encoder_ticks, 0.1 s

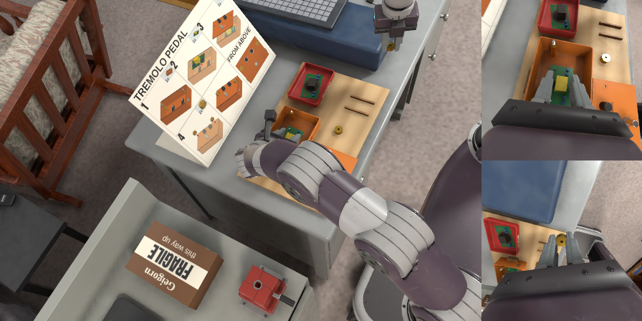R joints 34 11 30 97 0 42 -150, 370 -394 904, 0 0 -100, -90 -44 0, 20. L joints -15 53 19 72 70 48 49, 521 -93 808, 0 -72 -70, -100 1 -1, 34. Torso joints 631. Base. Camera 186 362 1827, 37 -29 -88, -86 -48 -19
2430,2174,2390,3149,2051,2522,340,20,1880,2651,2270,2863,2840,2591,2606,34,631,0,0,2048

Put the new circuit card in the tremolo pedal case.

2430,2174,2390,3150,2051,2522,340,0,1880,2648,2270,2865,2839,2591,2606,34,631,0,0,2048
